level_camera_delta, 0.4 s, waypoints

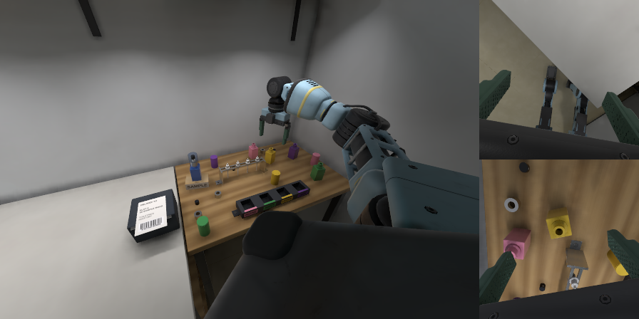R 146 322 646, -1 100 0, 73 1 -69, 110. L -330 185 -36, 0 100 0, 54 0 84, 110. Head -57 34. Camera 457, 0 57 82, 100 0 0

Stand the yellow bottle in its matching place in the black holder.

R500517500500501500460 L500500500 E500500
